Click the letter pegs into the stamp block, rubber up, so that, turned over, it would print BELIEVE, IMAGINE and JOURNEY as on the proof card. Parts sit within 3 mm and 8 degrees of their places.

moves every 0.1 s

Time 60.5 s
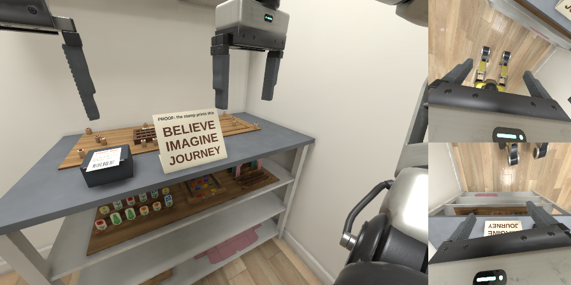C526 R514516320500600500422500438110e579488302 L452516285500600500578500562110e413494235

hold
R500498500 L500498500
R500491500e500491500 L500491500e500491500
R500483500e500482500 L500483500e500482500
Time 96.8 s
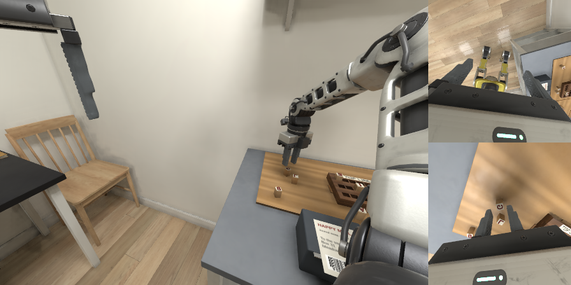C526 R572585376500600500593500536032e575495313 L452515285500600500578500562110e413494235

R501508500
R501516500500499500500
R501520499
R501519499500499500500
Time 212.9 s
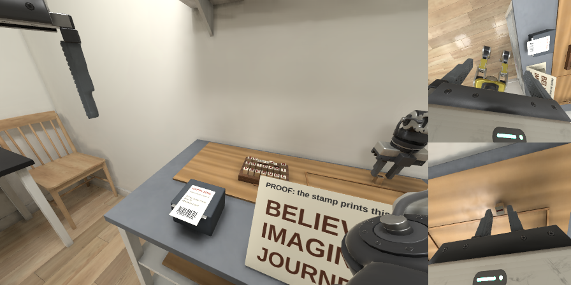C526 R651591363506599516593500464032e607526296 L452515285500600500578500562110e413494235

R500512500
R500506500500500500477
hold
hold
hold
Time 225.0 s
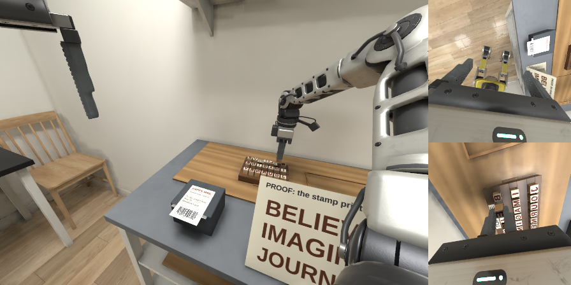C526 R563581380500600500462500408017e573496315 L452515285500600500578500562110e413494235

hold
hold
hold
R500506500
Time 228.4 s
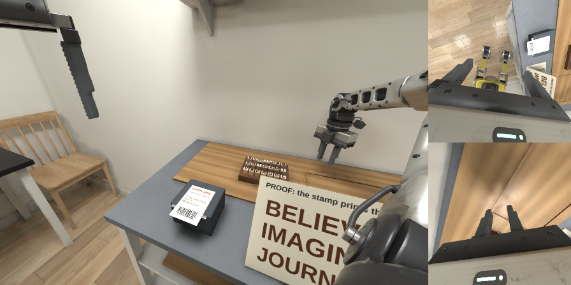C526 R608582373500600500543501410032e595508305 L452515285500600500578500562110e413494235

R552500477500467499500
R552500477500467499500
R552500476499466500500
R551501476499466500500
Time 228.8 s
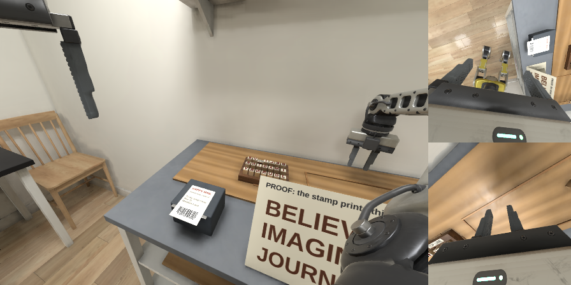C526 R630581363500600500580500441032e601512299 L452515285500600500578500562110e413494235

R550503475500466499500
R547503470500466499500
R542503464500466500500
R537503460500466500500
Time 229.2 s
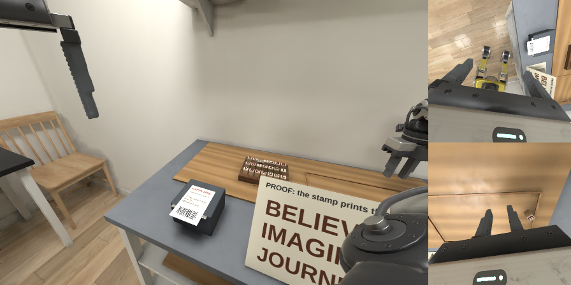C526 R650583350499600500599501486032e606518294 L452515285500600500578500562110e413494235

R535503458500468499500
R530502464500473499500
R523502474500479499500
R513504487499488500500
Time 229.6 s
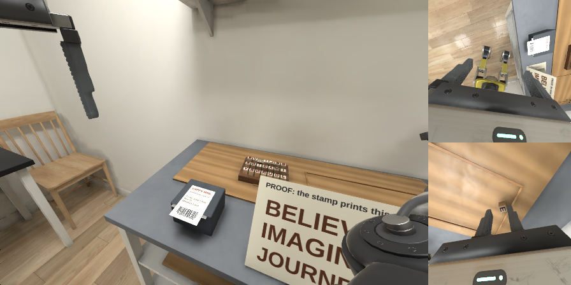C526 R663584335500600501597500526032e610521287 L452515285500600500578500562110e413494235

R504505496499496500500
hold
hold
hold
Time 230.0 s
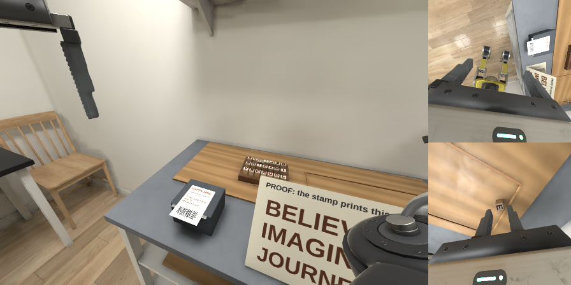C526 R664585334500600500596500529032e610522287 L452515285500600500578500562110e413494235

hold
R500508500
R500516499
R500521499
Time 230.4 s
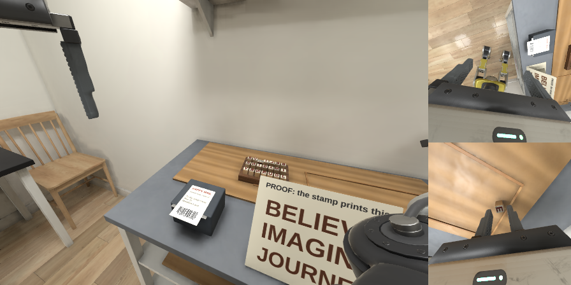C526 R664590334500600500596500529032e610523287 L452515285500600500578500562110e413494235

R500519500
R500512501
R500505500500500500477
R500501499
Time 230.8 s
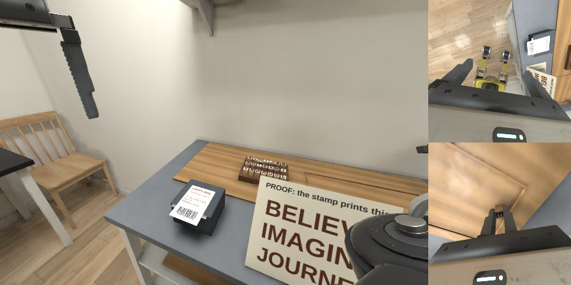C526 R664594334500600500596500529017e611526287 L452515285500600500578500562110e413494235

hold
R500500500
R500499500
R500490500
R498479501500501500500
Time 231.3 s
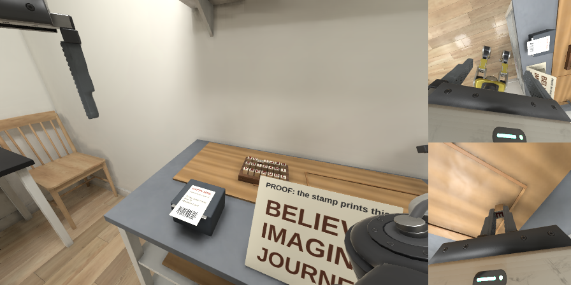C526 R664593334500600500596500529017e611525287 L452515285500600500578500562110e413494235

R488469505500507500500
R475467511500514500500
R461477518500522500500
R451490523500527500500
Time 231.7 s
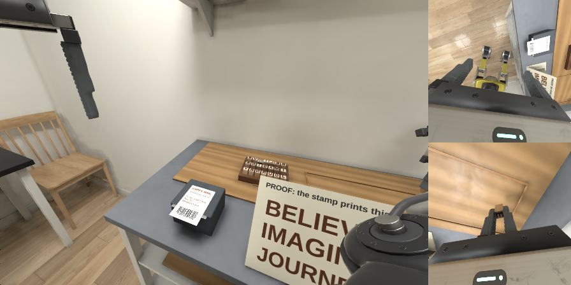C526 R654581338501600500599499510017e608513285 L452515285500600500578500562110e413494235

R447497524500530501500
R446498524501530501500
R446498524501530501500e487482507
R446498524500531500500e486484511
